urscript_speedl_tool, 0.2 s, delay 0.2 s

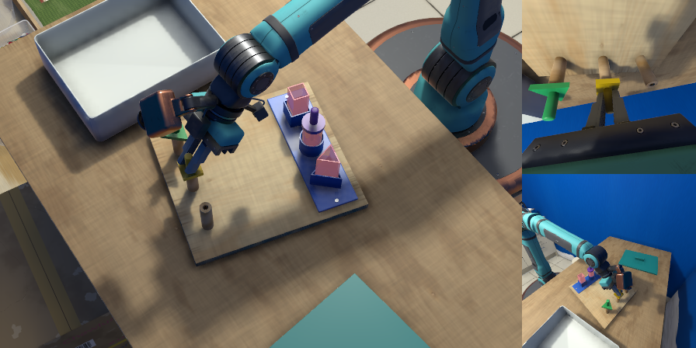R -131 1264 733, -47 81 -35, 59 0 -80, 13. Camera 1373, 0 87 49, 100 0 0

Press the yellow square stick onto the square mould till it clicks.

speedl(in_tool([-0.119, 0.001, -0.171, 0.00, 0.00, 0.00]), a=5)
rq_move(254)
